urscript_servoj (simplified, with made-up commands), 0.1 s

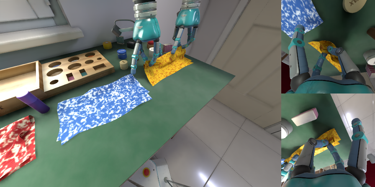R joints 83 41 -90 62 -81 80 -4, 557 -253 831, -12 -6 -99, -75 -64 13, 0, tips 0 -8 120, 76 0 122, 0 4 118, -83 0 119. L joints 81 2 -70 53 -96 84 104, 458 -82 825, -13 -10 -99, 76 63 -16, 0, tips 0 4 124, 76 0 122, 0 -8 124, -75 0 122. Torso joints 411. Base. Head -8 48. Camera 156 -11 1001, 66 -9 -74, -14 -99 0
right: servoj([1.4461, 0.7085, -1.5711, 1.0841, -1.4062, 1.3951, -0.0692])
right: rq_move(255)
right: set_thumb([0.000, -0.008, 0.120])
right: set_index([0.076, 0.000, 0.122])
right: set_middle([0.000, 0.004, 0.118])
right: set_ring([-0.083, 0.000, 0.119])
left: servoj([1.4115, 0.0352, -1.2220, 0.9200, -1.6813, 1.4624, 1.8085])
left: rq_move(255)
left: set_thumb([0.000, 0.004, 0.124])
left: set_index([0.076, 0.000, 0.122])
left: set_middle([0.000, -0.008, 0.124])
left: set_ring([-0.075, 0.000, 0.122])
set_torso([0.411])
set_base([0.000, 0.000, 0.0000])
set_head([-0.1406, 0.8364])

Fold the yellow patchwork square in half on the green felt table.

right: servoj([1.4820, 0.7260, -1.5719, 1.1022, -1.3778, 1.4782, -0.0641])
right: set_thumb([0.000, 0.017, 0.098])
right: set_middle([0.000, -0.028, 0.085])
right: set_ring([-0.085, 0.000, 0.118])
left: servoj([1.4267, 0.0487, -1.1901, 0.9571, -1.6406, 1.4962, 1.8322])
left: set_thumb([0.000, -0.031, 0.091])
left: set_middle([0.000, 0.035, 0.073])
left: set_ring([-0.076, 0.000, 0.122])
